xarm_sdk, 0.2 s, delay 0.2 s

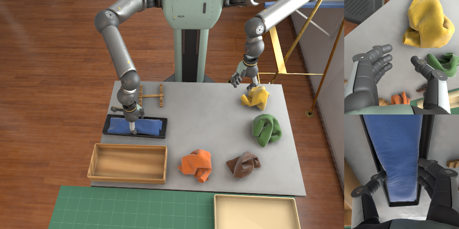R 650 -260 816, -3 1 -100, -100 3 3, 68, tips 0 -42 145, 23 41 147, 0 43 147, -23 44 147. L 476 252 914, 1 1 -100, 57 82 1, 39, tips 0 29 145, 23 -28 147, 0 -28 147, -23 -28 147. Base. Camera 1269 -16 1870, -54 -6 -84, -5 100 -4
right.set_servo_cartesian([649.5, -259.6, 815.6, 178.2, 0.4, -91.7])
right.set_gripper_position(456)
right.move_thumb(0.0, -42.2, 145.3)
right.move_index(23.0, 41.1, 146.9)
right.move_middle(0.0, 43.2, 146.5)
right.move_ring(-23.0, 43.5, 146.7)
left.set_servo_cartesian([476.0, 251.9, 914.4, 179.1, -0.1, 145.4])
left.set_gripper_position(264)
left.move_thumb(0.0, 29.2, 144.8)
left.move_index(23.0, -27.7, 146.5)
left.move_middle(0.0, -27.7, 146.7)
left.move_ring(-23.0, -27.8, 146.8)
base.move(0.0, 0.0, 0.0)

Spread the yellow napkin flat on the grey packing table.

right.set_servo_cartesian([647.0, -255.3, 851.3, 178.1, -0.1, -91.7])
right.set_gripper_position(483)
right.move_thumb(0.0, -44.8, 145.3)
right.move_index(23.0, 44.1, 146.9)
right.move_middle(0.0, 43.3, 146.5)
right.move_ring(-23.0, 44.5, 146.7)
left.set_servo_cartesian([475.7, 251.8, 914.4, 179.2, 0.0, 145.4])
left.set_gripper_position(263)
left.move_thumb(0.0, 29.4, 144.8)
left.move_index(23.0, -27.8, 146.5)
left.move_middle(0.0, -27.8, 146.7)
left.move_ring(-23.0, -28.0, 146.8)
